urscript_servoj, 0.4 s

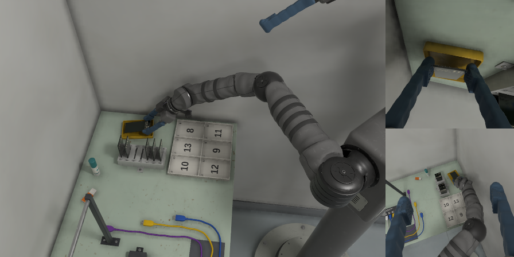R joints 162 -5 -94 60 -79 90 14, 382 217 721, 62 41 -67, 57 -82 3, 124. L joints 93 -19 130 63 -134 -22 47, 747 421 36, 42 50 -75, -81 59 -6, 49. Camera -121 816 1246, 49 -35 -80, -59 -81 0
servoj([2.8189, -0.0950, -1.6432, 1.0546, -1.3728, 1.5766, 0.2373]) # right
rq_move(0) # right
servoj([1.6185, -0.3278, 2.2618, 1.1015, -2.3456, -0.3901, 0.8220]) # left
rq_move(153) # left

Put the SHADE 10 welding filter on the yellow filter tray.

servoj([1.5971, -0.3261, 2.2512, 1.0873, -2.3406, -0.3867, 0.8298]) # left
rq_move(172) # left
